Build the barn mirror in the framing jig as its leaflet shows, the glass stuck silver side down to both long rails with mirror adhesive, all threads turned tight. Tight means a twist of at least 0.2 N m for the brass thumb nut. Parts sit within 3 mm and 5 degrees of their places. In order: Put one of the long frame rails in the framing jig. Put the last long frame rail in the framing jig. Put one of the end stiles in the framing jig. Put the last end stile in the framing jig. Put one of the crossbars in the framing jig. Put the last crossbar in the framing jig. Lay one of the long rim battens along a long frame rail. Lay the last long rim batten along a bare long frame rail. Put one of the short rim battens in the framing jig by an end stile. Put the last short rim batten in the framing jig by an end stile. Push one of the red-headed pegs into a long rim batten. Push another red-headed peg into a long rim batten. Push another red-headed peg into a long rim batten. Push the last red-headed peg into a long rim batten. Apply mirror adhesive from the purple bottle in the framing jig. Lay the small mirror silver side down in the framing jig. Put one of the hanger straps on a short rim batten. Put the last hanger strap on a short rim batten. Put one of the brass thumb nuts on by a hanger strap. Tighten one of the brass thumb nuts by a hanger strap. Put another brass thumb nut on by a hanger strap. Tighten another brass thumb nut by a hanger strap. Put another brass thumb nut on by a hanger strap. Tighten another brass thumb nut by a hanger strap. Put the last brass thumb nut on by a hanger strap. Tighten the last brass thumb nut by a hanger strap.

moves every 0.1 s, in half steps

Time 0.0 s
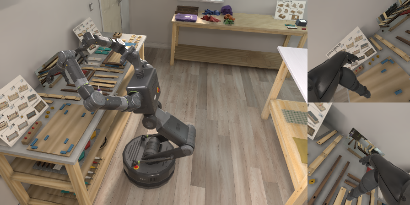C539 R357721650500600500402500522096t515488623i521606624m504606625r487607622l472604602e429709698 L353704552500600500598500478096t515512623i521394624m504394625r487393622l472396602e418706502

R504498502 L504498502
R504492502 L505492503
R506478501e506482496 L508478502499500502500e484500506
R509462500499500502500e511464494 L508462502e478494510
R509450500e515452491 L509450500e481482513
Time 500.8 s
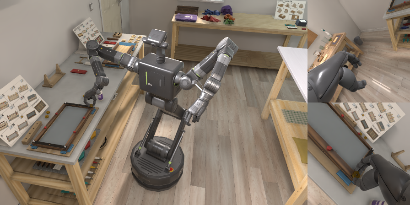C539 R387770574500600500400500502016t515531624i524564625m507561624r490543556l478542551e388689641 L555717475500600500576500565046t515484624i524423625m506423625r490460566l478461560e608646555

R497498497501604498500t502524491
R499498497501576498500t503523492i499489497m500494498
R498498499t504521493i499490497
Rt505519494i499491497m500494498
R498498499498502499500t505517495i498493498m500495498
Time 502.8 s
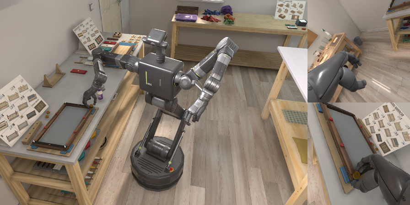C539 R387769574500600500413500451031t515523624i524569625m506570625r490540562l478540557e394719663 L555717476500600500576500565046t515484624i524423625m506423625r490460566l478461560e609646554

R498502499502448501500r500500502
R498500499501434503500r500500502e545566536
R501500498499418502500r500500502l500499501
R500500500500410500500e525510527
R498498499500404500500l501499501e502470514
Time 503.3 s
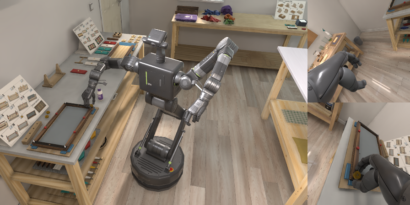C539 R388770574500600501459500409032t515523624i524570625m506570625r490540565l478539559e404735672 L555717475500600500576500565046t515484624i524423625m506423625r490460566l478461560e609646554

R496498498502402501500
R497500497500402500500
R500500496500400500500
R501498498500394500500
R501498498500390500500
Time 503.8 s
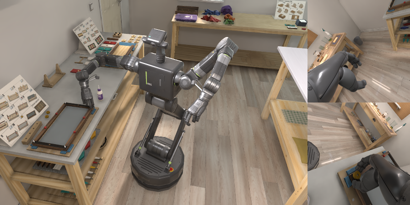C539 R387770574498600501548501412032t515523624i524570625m506570625r490540566l479539560e396721666 L555717475500600500576500565046t515484624i524423625m506423625r490460566l478461560e608646554

R498498499500390500500e446360407
R499498497500398500500
R504500495500434500500
hold
R502498501500496500500
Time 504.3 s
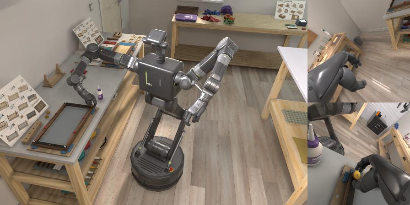C539 R387770574498600499593502463032t515523624i524570625m506570625r490540566l479539560e387698648 L555717475500600500576500565046t515484624i524423625m506423625r490460566l478461560e608646554

hold
R500500500t500503500i500497500m500497500
R498500499501502498500t500505500i500495500m500495500
R498500499502506496500t500505500i500495500m500495500
R498500499502512496500t500505500i500495500m500495500
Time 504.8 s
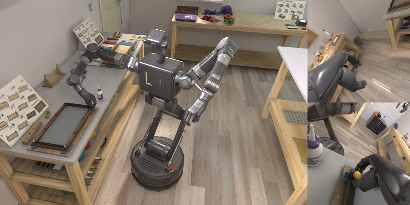C539 R387770574499600500592500461023t515527624i524565625m506566625r490540566l479539560e387699648 L555717475500600500576500565046t515484624i524423625m506423625r490460566l478461560e609646554

R501500498501524498500t501502500i500499500m500499500
R500500500500554500500t501512496i499495498m500494497r500500498l500500498
R500500500500586500500t503522492i498490496m499490495r500500497
R501500498500602500500t503524491i498488496m499489495l501500497e551644594
R501498498500606500500t505527489i498485495m499486494r500500497e558632575
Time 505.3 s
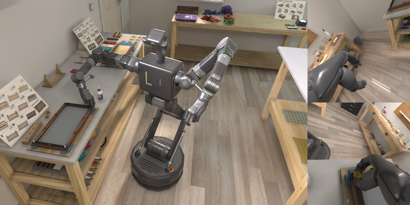C539 R387770574500600500557500418017t514532623i524564625m506564624r490540563l479539557e394718664 L555717475500600500576500565046t515484624i524423625m506423625r490460566l478461560e609646554

R501498498499604502500t505529487i498484494m500486494r500500497l501501497
R501498498499602502500i497483494m500485494
R499498497500598500500t504527488r500500497l500500498
R499498497500596500500t504526489l500500498
R499498497500596500500t503522491i497485495m499488495r500501497l500500498
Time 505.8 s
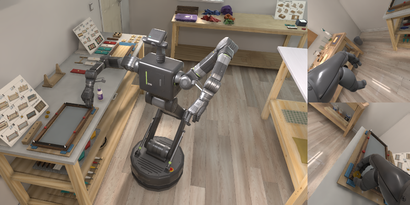C539 R387770574500600500478500402016t515532623i524564625m506563625r490540559l479540554e404733674 L555717475500600500576500565046t515484624i524423625m506423625r490460566l478461560e608646554

R499498497500594500500t502520493i498488496m499490496l500501498
R499498497500590500500t502518494i498489497
R497498497500580500500t502516495m500491497r500501499l500501499
R497498497501570498500t502515495m501492497l500501499
R498498499501564498500i498490497r500501499
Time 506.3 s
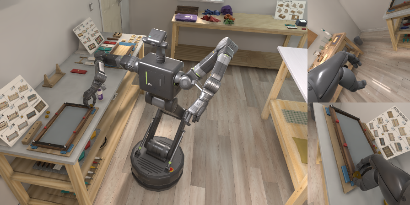C539 R387770574500600499413500451017t515531624i524563625m506563625r490542557l478541551e394718664 L555717475500600500576500565046t515484624i524423625m506423625r490460566l478461560e608646554

R497498503502570501500t501516495m500494497r500501499
R497498501502582501500r499502499
R498498499500592500500t500518494
R498498499501602498500t501519494i498489497
R498498499501600498500
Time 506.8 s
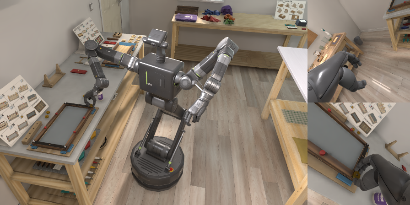C539 R387770574499600500403499525017t515530624i524563625m506562624r489543556l478542551e387685633 L555717475500600500576500565046t515484624i524423625m506423625r490460566l478461560e608646554

R498498499501566498500
Rt502518494i499491497m500495499
hold
R499498502500502500500t503517495m500496499
Rt503515495i498493497
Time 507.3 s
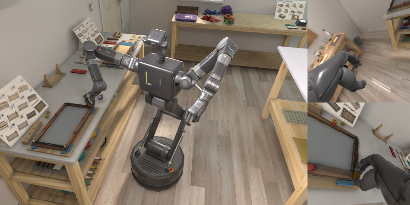C539 R387770574499600500414499551017t514530624i524562625m506562625r489543556l478542551e387683624 L555717475500600500576500565046t515484624i524423625m506423625r490460566l478461560e609646554

Rt502514496m500497499
R497498501499500497500t502510497i499495498m500498499
R497498501499498497500t501504499i500498500m500499500
R499498502499496497500t500499500i501500500m500501500
R500500500499490497500i500501500
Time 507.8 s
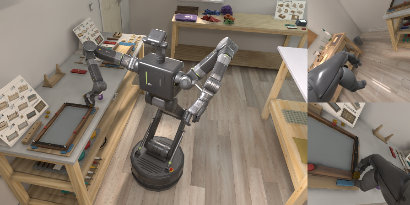C539 R387770574499600500413499550019t514528624i524563625m506562625r489543556l478542551e387683625 L555717475500600500576500565046t515484624i524423625m506423625r490460566l478461560e609646554

R498500499501480498500t500499500i500502500m500502500
R498500499500446500500t500499500i500503500m500503500e498518552
R500500500500414500500t500496500i500506500m500506500r500499501l500499501
R502500501501404498500t500495500
R499498502501410498500t501497500m500504500r500498506l501498505
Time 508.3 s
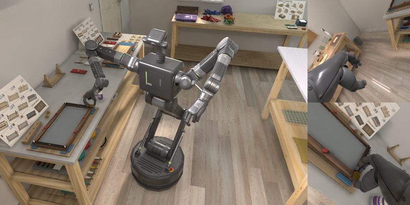C539 R387770574500600501400500507028t514525624i524568625m506567625r490543556l478541551e387689641 L555717475500600500576500565046t515484624i524423625m506423625r490460566l478461560e609646554

R500498500500418500500t501500500r500499504l501499504e526630635
R502500496500428500500r500499506
R503502495500434500500r500499505l500500502e549678580
R500502496502438501500
R497502501502430501500l500500502
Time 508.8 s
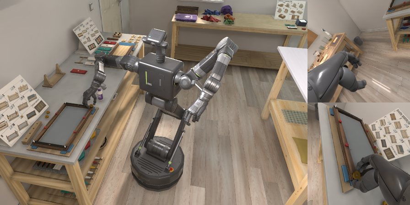C539 R387770574500600501422501437031t515524624i524570625m506570625r490540565l478540557e397727667 L555717475500600500576500565046t515484624i524423625m506423625r490460566l478461560e609646554

R500500500502418501500r500500501
R500500500502408501500l501500502
R498498499500406500500e506478516
R498498499500404500500
R499500497502402501500
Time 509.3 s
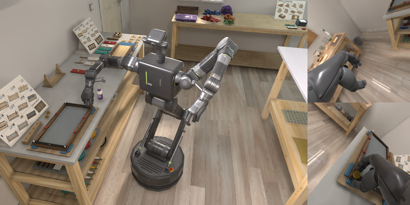C539 R387770574499600502482501402031t515524624i524570625m506570625r490540566l479539559e402731673 L555717475500600500576500565046t515484624i524423625m506423625r490460566l478461560e608646554

R500500496502398501500
R499500497501396498500
R501498498501390498500
R500498500503390499500e446366411
R499496497502394501500
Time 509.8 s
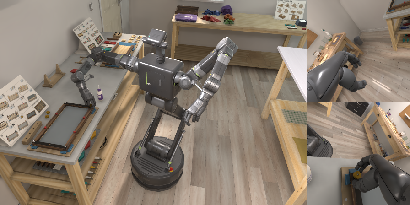C539 R387770575497600501576503436031t515524624i524570625m506570625r490540566l479539559e391708658 L554717475500600500576500565046t515484624i524423625m506423625r490460566l478461560e608646554

R503500495501430498500
R502498496499470497500
hold
hold
hold
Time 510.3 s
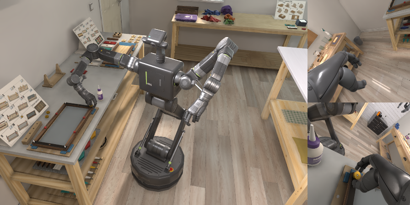C539 R387770574498600500593502463031t515524624i524570625m506570625r490540566l479539559e387699648 L555717475500600500576500565046t515484624i524423625m506423625r490460566l478461560e609646554

hold
R500500496501504498500t500505500i499496500m500496500
R498500495501508498500
R497500497501512498500t500505500i500496500m500496500
R498500499501524498500t500504500i500496500m500496500
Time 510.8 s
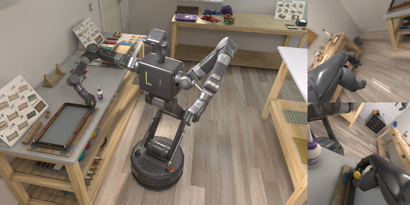C539 R387770574499600501591501458023t515528624i524566625m506566625r490540566l479539559e387699649 L555717475500600500576500565046t515484624i524423625m506423625r490460566l478461560e609646554

R500500500500556500500t500501500i500501500m500501500
R502500501500590500500t501512496i499495498m500496498r500500499l500500499
R503498499500606500500t503525491i498488496m500490496r500500497l500500497e550634593
R502498496500610500500t504532486i498484495m500485494
R499498497499606502500r500500497l501501498
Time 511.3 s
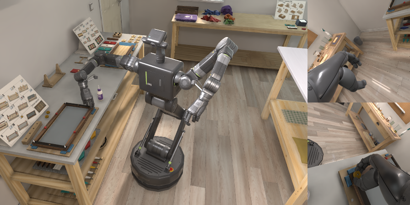C539 R387770574500600501537501407017t515532623i524563625m506565624r490540564l478540557e397723668 L555717476500600500576500565046t515484624i524423625m506423625r490460566l478461560e608647554

R500496496499602502500i498485495m499484493r500500497l501501498
R500496496500598500500l501501498e531548519
R498498495500596500500t504527489i497487496m499485494r500500497l500500498e516538503
R497498497500596500500t504525490i498489496m500487495l500500498
R497496497500592500500t504522492i498491497m500489496r500501497l500500498
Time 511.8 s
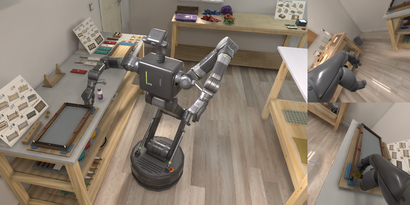C539 R387770574501600500451501413016t515532624i524563625m506564624r490540560l478541553e404735672 L555717475500600500576500565046t515484624i524423625m506423625r490460566l478461560e608646554

R497498497502586501500t503519494i498492498m499491497l500501498
R497498497502572501500t502517494i498494498m499492497r500501498
R497498497502558501500t502515495i499495498m500493497r500501498l500501499
R496498498502548501500t502514496m500494498
R496496500502546501500t503516495m500493497r500501499
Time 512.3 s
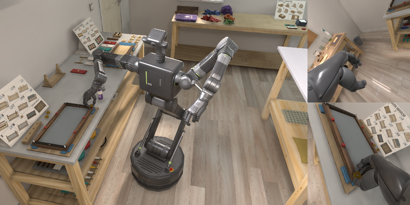C539 R387770574501600500410500457017t514531624i523563624m506564625r490542556l478542551e392712661 L555717475500600500576500565046t515484624i524423625m506423625r490460566l478461560e608646554

R495496502503554499500t504521493i499493498m500491496r500502499
R496498500503574499500t503522492i499492498m500490496
R496498498502592501500t502524491i498490497m500489495
R496498498502604501500i498490497m499490496
R496498498503600499500t502522492i498491497
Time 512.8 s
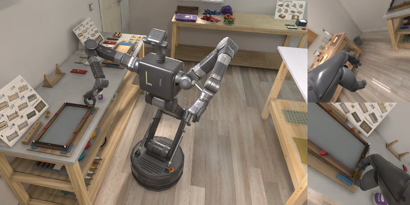C539 R387770574500600499401501515017t515531624i524562625m507564624r490543556l478542551e387684632 L555717475500600500576500565046t515484624i524423625m506423625r490460566l478461560e608646554

R497498501503568499500
Rt503520493i499493498m500491496
hold
Rt503519494m500491497
Rt502514496i499495499m500493498
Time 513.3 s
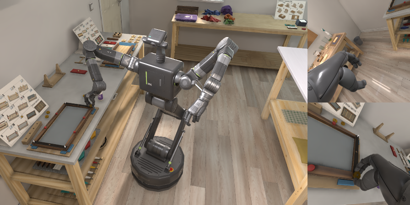C539 R387770573500600499414501552017t514531624i524562625m506564625r490543556l478542551e387682624 L555717475500600500576500565046t515484624i524423625m506423625r490460566l478461560e609646554

R497498501t501505499i500498499m500498499
R497498501500496500500t500499500i500501500m500501500
R497498501500490500500
R500498500500480500500t500499500i500502500m500502500
R500498500502446501500t500499500i500503500m500503500
R499500502502412501500t500496499i500505500m500505500r500499501l500499501
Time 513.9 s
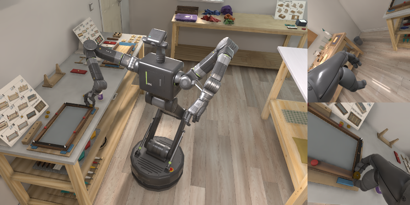C539 R387770573500600499406500533023t514527625i524565625m506566625r490543556l478542551e387683629 L555717475500600500576500565046t515484624i524423625m506423625r490460566l478461560e609646554

R499500502500406500500t500496499m500503500r500499502l500500503
R499500502498414499500i500503500m500502500r500498506l500499504e512584633
R499498502499424502500t501499500r500499504l501497504
R501500498499442502500r500499507l501498504
R503500495500460500500r500499505l501499504e531670567
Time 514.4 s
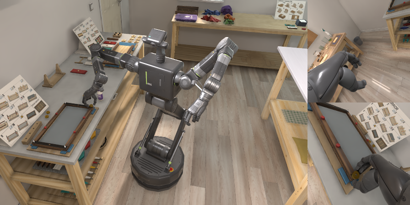C539 R387770574500600499407500462031t515523624i524569625m506570625r490541562l478539557e391708660 L555717476499600500576500565046t515484624i524423625m506423625r490460566l478461560e609646554

R503502495500466500500i500501500r500499503l500500502
R499502497502468501500r500500502l500500502
R498500499502468501500
R500500500500468500500
R500500500499452502500
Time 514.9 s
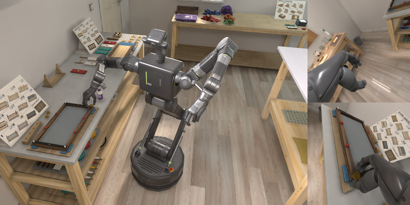C539 R387770574501600500423500436031t515523624i524570625m506570625r490540566l478539560e400733668 L555717475500600500576500565046t515484624i524423625m506423625r490460566l478461560e609646554

R501500498499426502500e536532532
R498500499500410500500e522488534
R498500499500406500500e501450522
R497498497499408502500
R498498495497406501500
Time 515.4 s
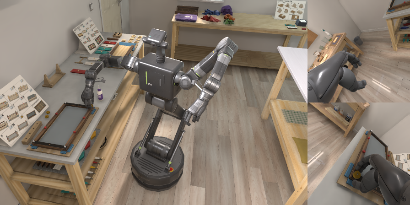C539 R387770574500600500488500401031t515523624i524570625m506570625r490541566l478539560e403730674 L555717475500600500576500565046t515484624i524423625m506423625r490460566l478461560e608646554

R500498496497404501500
R499498497500400500500
R500500500500394500500
R500498500500390500500e444376417
R499498497499390502500
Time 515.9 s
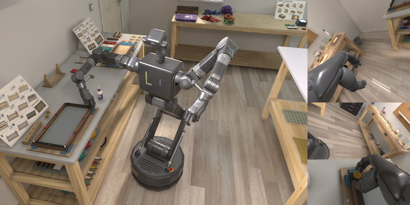C539 R387770574500600499572499431031t515523624i524570625m506570625r490541566l478539560e391710660 L555717475500600500576500565046t515484624i524423625m506423625r490460566l478461560e608646554

R503498495498416499500
R503498495498460499500
hold
R499498502500500500500
Rt500499500i500501500
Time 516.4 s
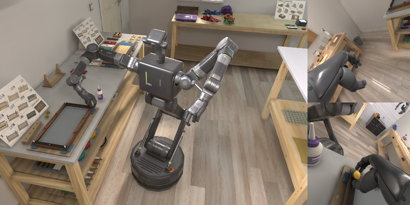C539 R387770574501600498593499462031t515523624i524570625m506570625r490541566l478539560e387699648 L555717475500600500576500565046t515484624i524423625m506423625r490460566l478461560e608646555

R501500498502502501500t500504500i500496500m501496500
R501500498504504502500i500496500
R502500501504508502500m500496500
R502500501500516500500t500503500i500496500m500496500
R500500500500542500500
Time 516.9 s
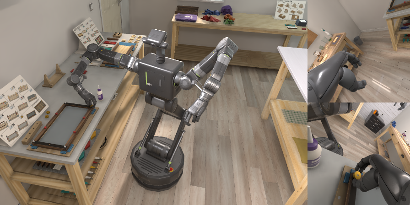C539 R387770574500600500590500456023t515528624i524566625m506565625r490541566l478539560e388700650 L555717475500600500576500565046t515484624i524423625m506423625r490460566l478461560e608646555

R498498499500578500500t500503500i500497500m500501500
R500500500500602500500e547630599
R501500498500610500500t501511497i499495499m499492497r500500498l500500499
R498498499500606500500t503524492i498489497m499486495r500500497l501500497
R497498497500600500500t504530487i497484494m499481492
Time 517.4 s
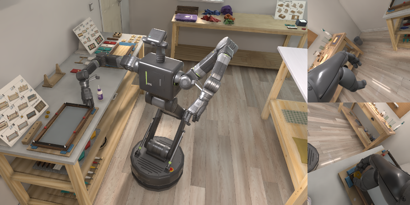C539 R388770574500600500527500404017t515532623i524563625m506565625r490541565l479539559e399727670 L555717476500600500576500565046t515484624i524423625m506423625r490460566l478461560e609646554

R497498497500598500500t503528488r500500497l501501497
R496498498500596500500t502526489r500500497e524544509
R496498498500596500500t502524490i498487495m499484493l500500498
R496498500502594501500t501521492i498488496m500485494r500500497l500500498
R496498500502590501500t501518493i498490497m500487495l500500498
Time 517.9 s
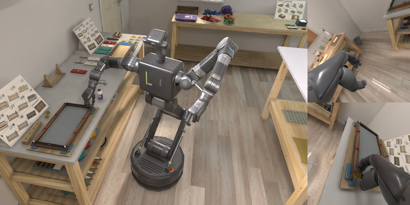C539 R388770574501600500444500417015t516533623i524562625m506564625r491540560l479540555e403734672 L555717475500600500576500565046t515484624i524423625m506423625r490460566l478461560e608646554

R496498500502580501500t500516495i498491498m500488496r499500497l500501498
R496498500502566501500t500513496i498493498m499489496l500501498
R496498500502554501500t499512497m499490497r500501498l500501498
R497498503503552499500t499509497i499495498m499492497
R495498506503558499500t499508498i499497499m500493498r500501499l500501499
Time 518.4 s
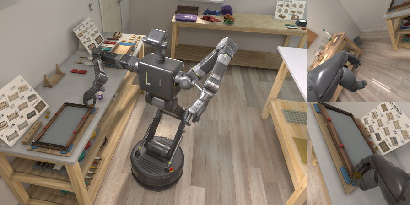C539 R388770573500600499409499458017t516531624i524562625m506564626r490541557l478541552e391708659 L555717475500600500576500565046t515484624i524423625m506423625r490460566l478461560e608646554

R496500505503574499500t499507498m500494498r499501499
R497500503503592499500t499510497i499496499
R498500504503602499500r500502499
R498500504503602499500
R501500503504570500500
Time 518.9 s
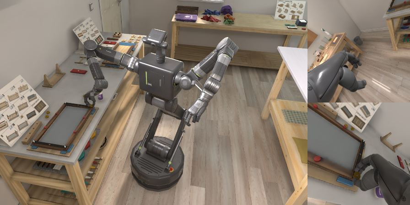C539 R387770573500600498408500540018t515529624i524562625m507563626r490543556l478542551e387684628 L555717475500600500576500565046t515484624i524423625m506423625r490460566l478461560e608646554

Rt499511497
R500500504503506499500t500511497m500494497
hold
Rt500509498i499497499m499495498
R500500504501498498500t500504500i500499500m500498500
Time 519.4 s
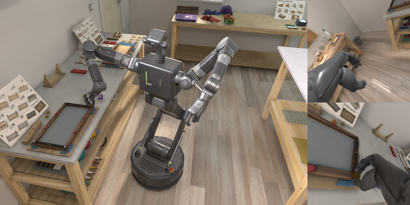C539 R387770573499600499414500552018t515529624i524562625m507563625r490543556l478542551e387683624 L555717475500600500576500565046t515484624i524423625m506423625r490460566l478461560e609646554

R500500504501496498500t500499500i500501500m500501500
R501500503501492498500m500501500
R501500503503482499500t499499499i500502500m500502500
R499500502503448499500t499498500i500502500m500503500
R499500502502414501500t499495500i500506500m500506500r500499501l500500501
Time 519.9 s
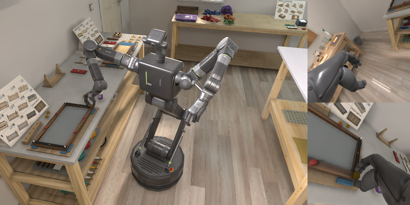C539 R387770574500600500406500534023t515526624i524564625m507566626r490543556l478542551e387684629 L555717475500600500576500565046t515484624i524423625m506423625r490460566l478461560e609646554

R499498502500406500500t500495500r500498504l501498503
R499498502500410500500t500498500i500504500r500499503l500499503
R499498502500420500500r500498506l501498505
R502500496499440502500r500500504l500499503
R503502493499454502500r500500504l500500503e531666571
